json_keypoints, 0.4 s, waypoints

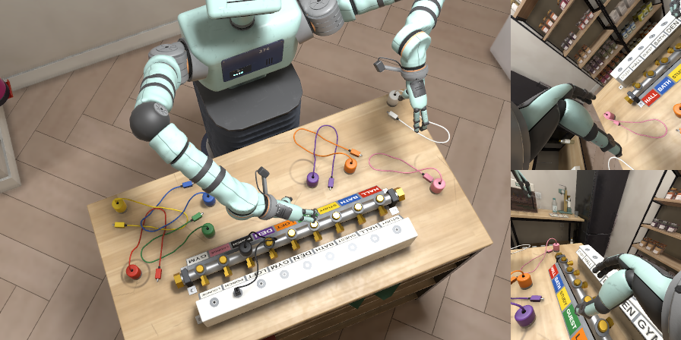R 543 -39 185, -27 49 -83, 82 57 7, 61, tips 13 2 104, 20 76 105, 5 76 105. L 443 310 277, 0 0 -100, -100 0 0, 81, tips 13 10 103, 18 -89 104, 3 -90 105. Base. Camera 970 -275 1572, -38 11 -92, 37 93 -4
{"right": {"points": [575.3, -97.4, 284.5, 509.5, -61.6, 182.3, 576.4, -15.5, 187.8], "thumb": [12.6, 2.1, 104.5], "index": [20.3, 75.9, 105.2], "middle": [5.1, 76.4, 105.2]}, "left": {"points": [442.8, 310.1, 396.6, 392.2, 309.7, 276.8, 492.8, 309.7, 276.5], "thumb": [12.7, 10.3, 103.3], "index": [17.8, -89.0, 104.3], "middle": [3.4, -89.5, 105.3]}, "base": [0.0, 0.0, 0.000]}

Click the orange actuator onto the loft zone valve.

{"right": {"points": [544.2, 68.0, 239.2, 461.0, 73.1, 143.8, 503.2, 142.5, 145.2], "thumb": [12.5, 2.5, 104.5], "index": [20.2, 75.7, 105.2], "middle": [5.2, 76.1, 105.2]}, "left": {"points": [442.8, 310.5, 397.0, 392.1, 310.1, 277.1, 492.7, 310.0, 276.8]}, "base": [-0.1, -0.1, 0.000]}
